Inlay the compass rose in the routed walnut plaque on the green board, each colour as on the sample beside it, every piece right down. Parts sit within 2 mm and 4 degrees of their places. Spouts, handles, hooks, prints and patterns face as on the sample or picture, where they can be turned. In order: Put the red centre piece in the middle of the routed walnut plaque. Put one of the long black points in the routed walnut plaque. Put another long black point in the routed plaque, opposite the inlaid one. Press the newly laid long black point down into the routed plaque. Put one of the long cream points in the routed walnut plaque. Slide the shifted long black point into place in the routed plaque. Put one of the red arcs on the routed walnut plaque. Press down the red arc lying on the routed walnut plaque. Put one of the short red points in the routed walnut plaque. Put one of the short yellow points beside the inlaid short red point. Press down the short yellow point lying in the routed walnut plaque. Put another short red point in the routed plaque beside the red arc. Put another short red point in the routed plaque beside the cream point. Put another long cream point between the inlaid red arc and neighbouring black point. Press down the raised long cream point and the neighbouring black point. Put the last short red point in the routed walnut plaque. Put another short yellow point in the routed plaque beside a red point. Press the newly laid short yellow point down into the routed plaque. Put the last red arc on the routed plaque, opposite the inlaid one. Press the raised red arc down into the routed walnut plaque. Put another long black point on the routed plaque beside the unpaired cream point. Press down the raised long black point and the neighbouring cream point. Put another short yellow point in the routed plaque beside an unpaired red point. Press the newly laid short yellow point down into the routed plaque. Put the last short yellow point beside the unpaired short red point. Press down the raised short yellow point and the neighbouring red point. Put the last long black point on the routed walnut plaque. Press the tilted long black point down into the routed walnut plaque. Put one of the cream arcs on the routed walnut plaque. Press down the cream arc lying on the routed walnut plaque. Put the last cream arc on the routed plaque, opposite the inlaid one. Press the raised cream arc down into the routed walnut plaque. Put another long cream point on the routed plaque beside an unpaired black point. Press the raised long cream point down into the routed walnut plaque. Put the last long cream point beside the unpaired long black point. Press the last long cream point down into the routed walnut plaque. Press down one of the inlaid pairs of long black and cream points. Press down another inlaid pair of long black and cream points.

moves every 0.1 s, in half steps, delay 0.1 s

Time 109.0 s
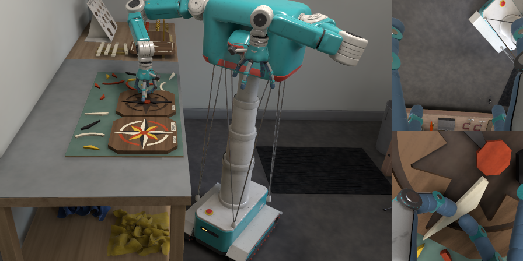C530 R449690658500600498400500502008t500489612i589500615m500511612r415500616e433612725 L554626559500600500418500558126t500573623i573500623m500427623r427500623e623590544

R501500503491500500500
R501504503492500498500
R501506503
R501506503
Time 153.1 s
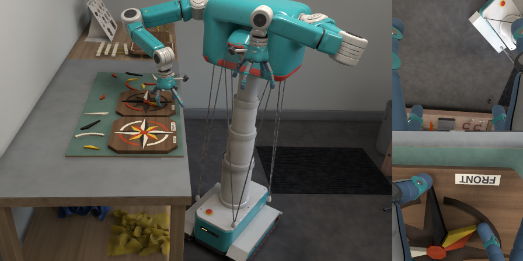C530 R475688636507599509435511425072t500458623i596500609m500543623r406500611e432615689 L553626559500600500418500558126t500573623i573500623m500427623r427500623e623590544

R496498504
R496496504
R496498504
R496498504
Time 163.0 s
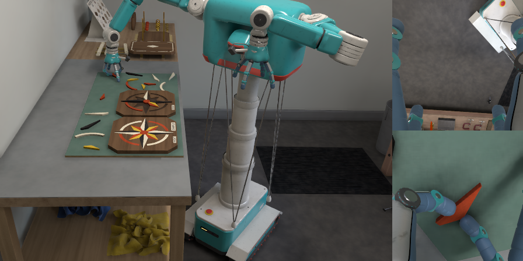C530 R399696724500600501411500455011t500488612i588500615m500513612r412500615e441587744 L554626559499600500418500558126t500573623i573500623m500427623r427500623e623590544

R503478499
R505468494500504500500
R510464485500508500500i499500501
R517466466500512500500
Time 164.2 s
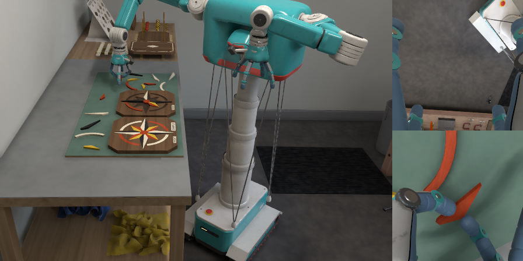C530 R415686692500600501400500495011t500488612i585500617m500513612r414500617e439585741 L554626559500600500418500558126t500573623i573500623m500427623r427500623e623590544

R546498413500536500500
R546496413500534500500
R546498413500534500500
R543498414498536499500
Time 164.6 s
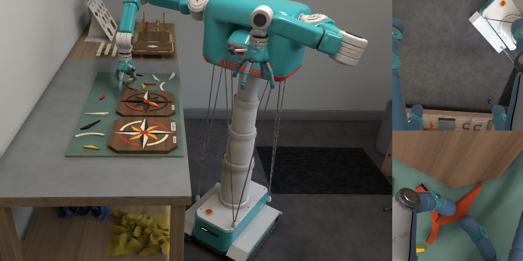C530 R425686673500600500402500522011t500488612i585500617m500513612r414500617e434591732 L553626559500600500418500558126t500573623i573500623m500427623r427500623e623590544

R543498414498536499500
R543498414500536500500
R543498414500534500500
R540498424499530502500
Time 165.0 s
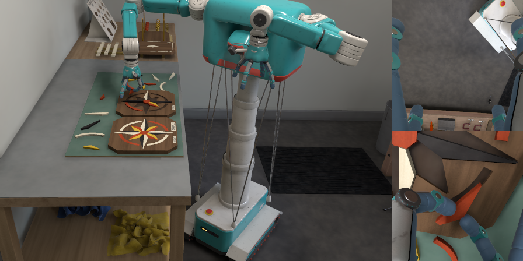C530 R435687654500600500412500547011t500488612i585500617m500513612r414500617e430600718 L553626559499600500418500558126t500573623i573500623m500427623r427500623e623590544

R532498436499526502500
R526504453500520500500
R519510467500514500500
R509514482500508500500
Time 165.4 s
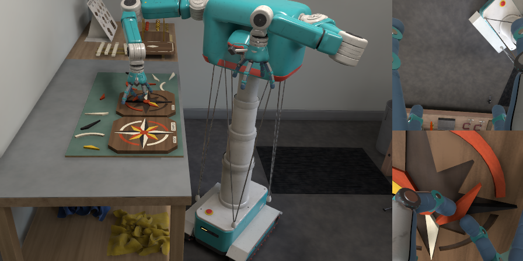C530 R442687639499600500423500564011t500488612i585500617m500513612r414500617e429607705 L554626559500600500418500558126t500573623i573500623m500427623r427500623e623590544

R506514492500504500500
R503508499
hold
hold
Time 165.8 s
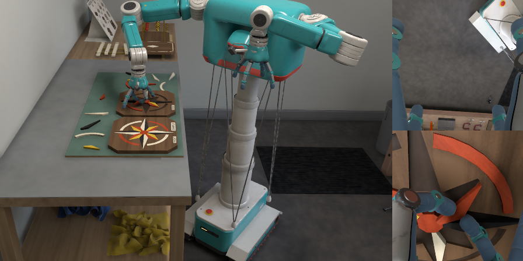C530 R443690636499600500426499567011t500488612i585500617m500513612r414500617e430610702 L553626559500600500418500558126t500573623i573500623m500427623r427500623e623590544

R501498503495500497500
R501500503490500493500
R501502503492500494500
R499506502
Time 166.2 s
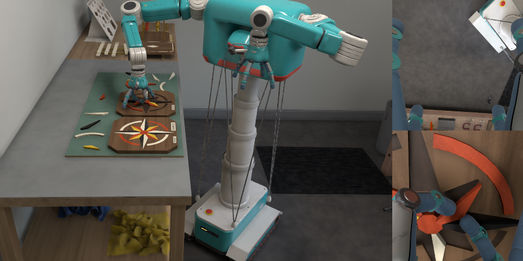C530 R444691636502600497426504567011t500488612i585500617m500513612r414500617e430610704 L553626559500600500418500558126t500573623i573500623m500427623r427500623e623590544

R500504500
hold
R501498503
R503498504
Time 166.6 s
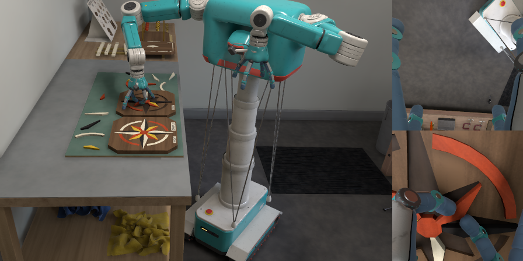C530 R443692636503600495426505567011t500488612i585500617m500513612r414500617e430611704 L553626559500600500418500558126t500573623i573500623m500427623r427500623e623590544

hold
R502500501
R502504501501500498500
R502506501504500496500
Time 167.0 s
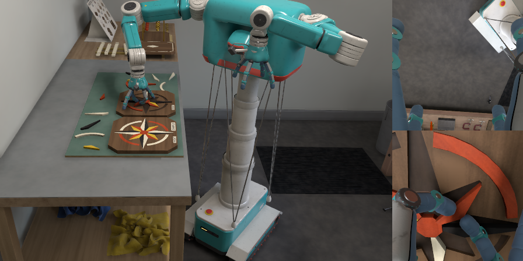C530 R444692636503600495426505567011t500488612i585500617m500513612r414500617e430611705 L553626559500600500418500558126t500573623i573500623m500427623r427500623e623590544

hold
R499502502
hold
hold
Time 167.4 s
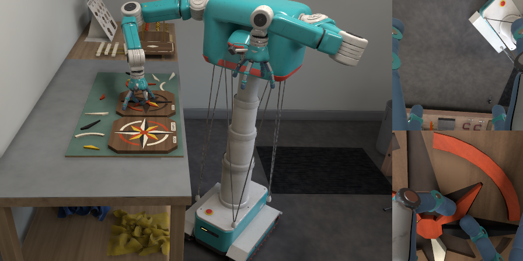C530 R444693636504600496426506567011t500488612i586500616m500513612r414500617e430611704 L554626559499600500418500558126t500573623i573500623m500427623r427500623e623590544

Rt500503498m500496498
Rt500501499i499500500m500499499
Rt500499500i500500501m500501500
Rt500497500i500500501m500502500
Ri499500500
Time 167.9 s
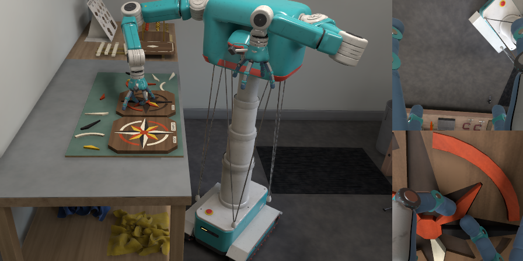C530 R444693636504600496426506567012t500488612i587500615m500513612r414500617e430611704 L554626559499600500418500558126t500573623i573500623m500427623r427500623e623590544

Ri497500501
R502500501
R502490501i498500501e498488495
R501478503t500498500m500502500e497482501
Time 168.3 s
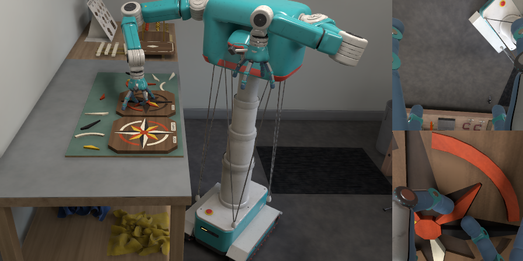C530 R444693636504600496426506567016t500485612i588500614m500515612r414500617e430612704 L554626559500600500418500558126t500573623i573500623m500427623r427500623e623590544

R494468504501496498500i499500501r499500499
R485466508500494500500i504500498r494500496
R470476516501488503500i507500495r492500494
R453490521501482503500t500500499i507500495r492500494
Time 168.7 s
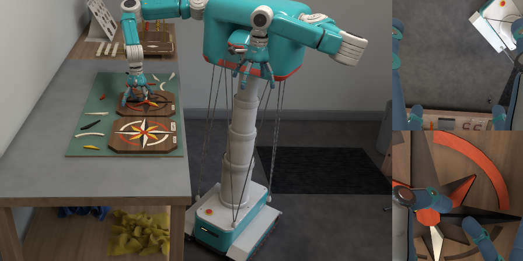C530 R442687637505600497424506565019t500484612i588500615m500516612r413500616e429607705 L554626559500600500418500558126t500573623i573500623m500427623r427500623e623590544

R436496529499476502500i506500496r495500496
R427498535499470502500m500500499
R423498538501468503500r498500498
R423498538500468504500
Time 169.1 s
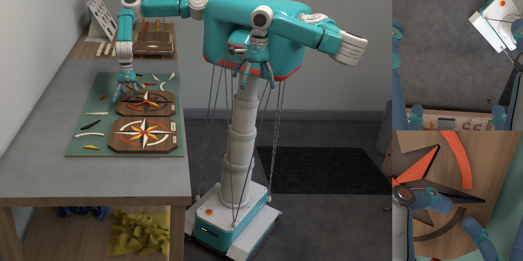C530 R429686643504600498414504550020t500484611i596500609m500517612r405500610e429604710 L553626559500600500418500558126t500573623i573500623m500427623r427500623e623590544

R421498537500468504500i502500498r499500499
R424498536500470504500i502500498r497500498
R432502533500472504500
R444508528499476502500r498500498
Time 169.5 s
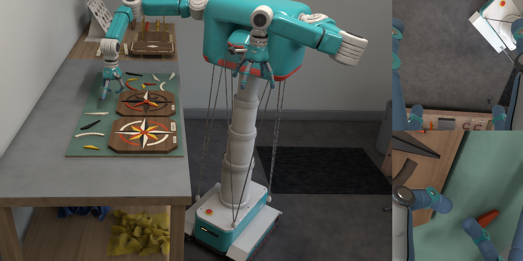C530 R411687650501600499404502529019t500484611i595500610m500516611r406500610e430603714 L553626559500600500418500558126t500573623i573500623m500427623r427500623e623590544

R456514521499482502500e501504498
R470520514499488502500
R482520509499492502500
R493518505
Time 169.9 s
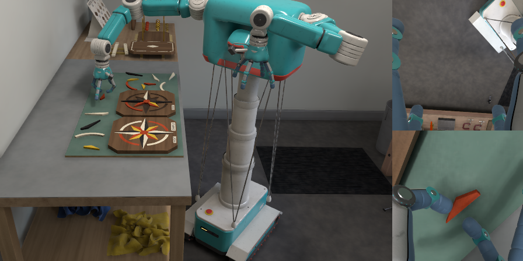C530 R401690655500600498401501515019t500484611i594500610m500516611r404500608e430604714 L553626559499600500418500558126t500573623i573500623m500427623r427500623e623590544

R499508502
hold
hold
R501506503
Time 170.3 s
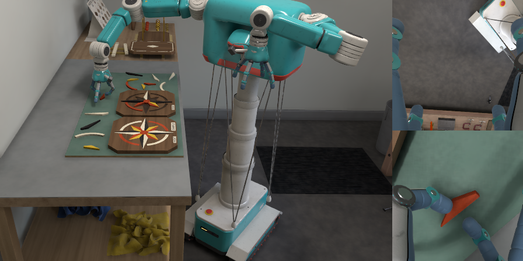C530 R400693655500600498401500513019t500484611i594500610m500516611r404500608e430606713 L553626559500600500418500558126t500573623i573500623m500427623r427500623e623590544

R499514502
R500514500
R502510501
hold
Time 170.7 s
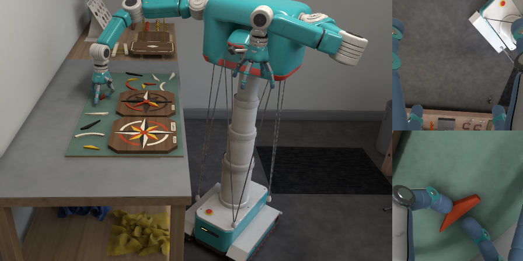C530 R400695655500600498401500513019t500484611i594500610m500516611r404500608e430608713 L553626559500600500418500558126t500573623i573500623m500427623r427500623e623590544

hold
Rt500504500m500496500
Rt500505500m500495500
hold
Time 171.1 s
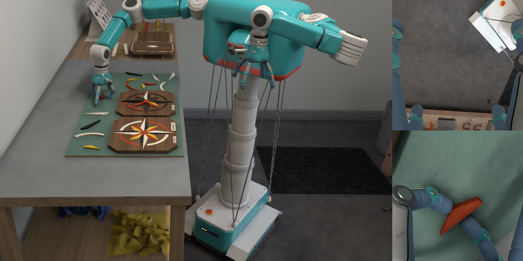C530 R400696656500600498401500513018t500484611i594500610m500516611r404500608e430608713 L553626559500600500418500558126t500573623i573500623m500427623r427500623e623590544

Rt500504500m500495500
Rt500501499m500498499
Rt500502498i499500500m500496497r504500503
Ri498500502r505500504
Rt500503498i497500502m500495497r505500504
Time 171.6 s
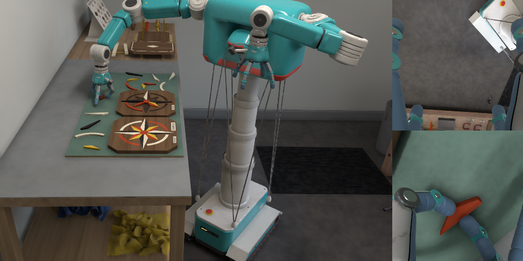C530 R400696656500600498401500513012t500488611i594500611m500513611r404500609e430608713 L554626559500600500418500558126t500573623i573500623m500427623r427500623e623590544

Rr505500504
hold
Ri496500503r505500503
Ri495500504r505500503
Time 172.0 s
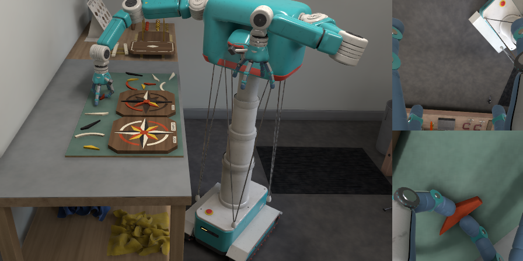C530 R400696656500600498401500513012t500488611i590500613m500513611r410500614e430608713 L554626559500600500418500558126t500573623i573500623m500427623r427500623e623590544

R500488500
R502476501
R506468501500496500500i500500499
R512464499500492500500
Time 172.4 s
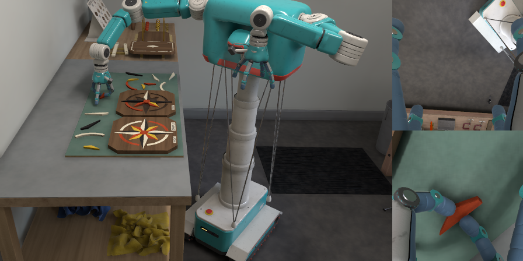C530 R400694656500600498401500513012t500488611i586500617m500513611r414500616e430607713 L553626559500600500418500558126t500573623i573500623m500427623r427500623e623590544

R523464498500486500500
R536470496500480500500i499500501
R547482496500472500500
R556492495500466500500
